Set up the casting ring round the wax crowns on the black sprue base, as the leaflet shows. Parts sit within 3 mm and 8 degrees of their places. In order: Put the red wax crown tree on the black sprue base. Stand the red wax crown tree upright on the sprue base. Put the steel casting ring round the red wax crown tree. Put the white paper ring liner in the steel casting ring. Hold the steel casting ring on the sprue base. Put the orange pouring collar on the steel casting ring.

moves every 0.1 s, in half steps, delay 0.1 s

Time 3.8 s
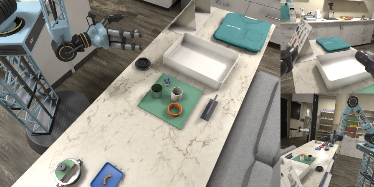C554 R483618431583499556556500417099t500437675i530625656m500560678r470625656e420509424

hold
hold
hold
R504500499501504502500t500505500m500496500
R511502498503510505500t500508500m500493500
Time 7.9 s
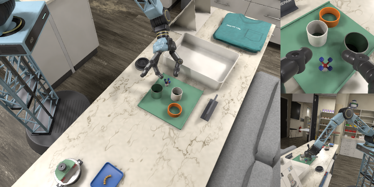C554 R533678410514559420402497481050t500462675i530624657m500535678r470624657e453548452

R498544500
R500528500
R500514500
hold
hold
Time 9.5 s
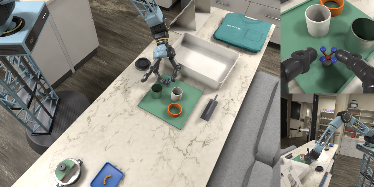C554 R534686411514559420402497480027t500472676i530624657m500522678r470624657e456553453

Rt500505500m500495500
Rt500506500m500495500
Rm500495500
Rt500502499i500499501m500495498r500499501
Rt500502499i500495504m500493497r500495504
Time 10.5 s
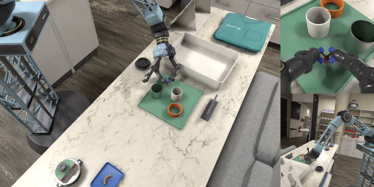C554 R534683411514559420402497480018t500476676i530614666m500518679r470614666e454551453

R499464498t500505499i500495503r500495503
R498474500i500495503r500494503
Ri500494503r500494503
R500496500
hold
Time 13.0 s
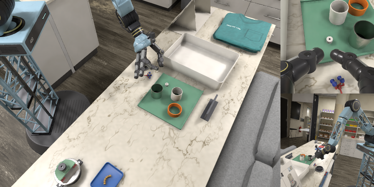C554 R520675424552565445428499431016t500479676i530624657m500519678r470624657e438525455

R484498498519490525500t500488500m500512500
R482498500520488529500
R483496502522488530500
R485498503520488528500
R487498501519490525500
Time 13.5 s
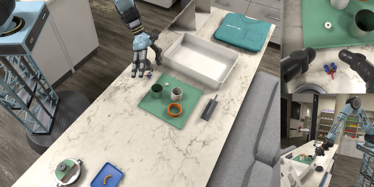C554 R516675425539583460436494424039t500468676i530624657m500530678r470624657e432517446

R490500500519490525500
R490498500519490525500
R488500499519490525500e492506405
R490502500519490525500e497514404
R491504502519488525500
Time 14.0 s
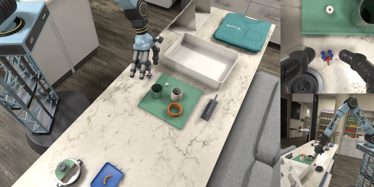C554 R512675425523594476444492418039t500467676i530624657m500530678r470624657e430517426

R494506499520488528500
R495510497522488530500
R496514499522488530500
R498516500521490526500
R500520500514492518500
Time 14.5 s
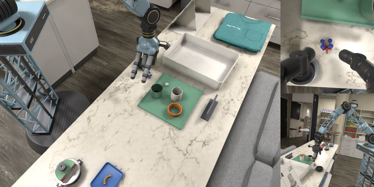C554 R511678425501600492454494411039t500467676i530624657m500531678r470624657e432528403

R500524500
R500522502
R498512501
hold
hold
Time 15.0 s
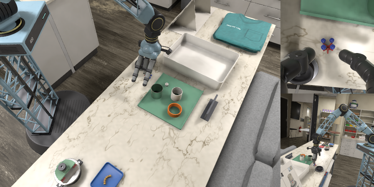C554 R511682425498600495456495410039t500467676i530624657m500531678r470624657e434533399

R500500500
R500504498
R501508496500498500500
R499516496500496500500
R499522496500494500500
R499526498
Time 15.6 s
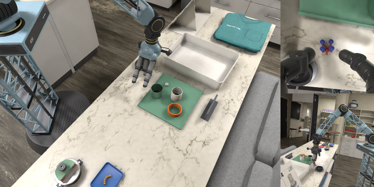C554 R510684425498600495458495410039t500467676i530624657m500531678r470624657e435535399

R500528500
R500528502
R500526500
R500518498
R500512500
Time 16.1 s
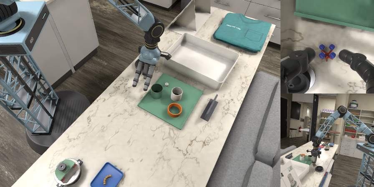C554 R511691425498600495459495409039t500467676i530624657m500531678r470624657e438539398

R500506500
hold
hold
hold
Rt500503500m500496500
Rt500504500m500495500
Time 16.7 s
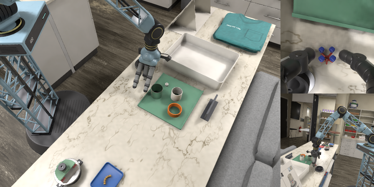C554 R511692425498600495459495409039t500468676i530624657m500530678r470624657e438539398

Rt500504500m500495500
Rt500504500m500495500
Rt500504500m500495500
Rt500504500m500495500
Rt500504500m500495500
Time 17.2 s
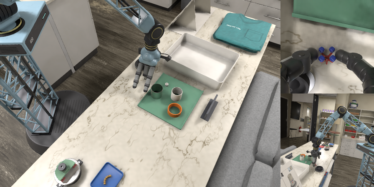C554 R511692425498600495459495409025t500474676i530624657m500522678r470624657e438539398

Rt500504500m500495500
Rt500504500m500495500
Rt500499500m500499499
Rt500502499i500499501m500495498r500499501
Rt500503499i500495504m500494497r500495504
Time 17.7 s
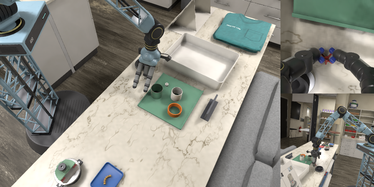C554 R511692425498600495459495409020t500475676i530624657m500519678r470624657e438539398

R500496500i500493506m500494498r500493506
R500490500i500493506r500493506
R500478500i500492506r500492506
R498464500i500495504r500495504e485476504
R498452500e480470505
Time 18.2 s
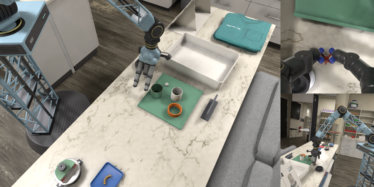C554 R511688424498600495459495409019t500476676i530614666m500518678r470614666e436537399

R500448500i500497502r500497502e479470503
R500456500i500499501r500499501
R502470500
R500484502i500499500r500499500
Ri500501499r500501499
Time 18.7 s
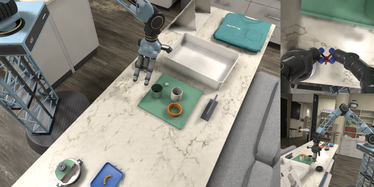C554 R511679425498600495459495409019t500476676i530613667m500518678r470613667e432531399

hold
Ri500497502r500497502
hold
hold
R497498503499498496500
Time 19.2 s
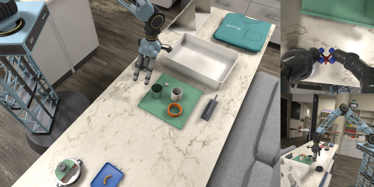C554 R511679425498600495459495409019t500476676i530609669m500518678r470609669e432531399

R496496507498494489500
R493494513498490483500
R491494518495488478500
R488494522495486472500
R488494526495484470500
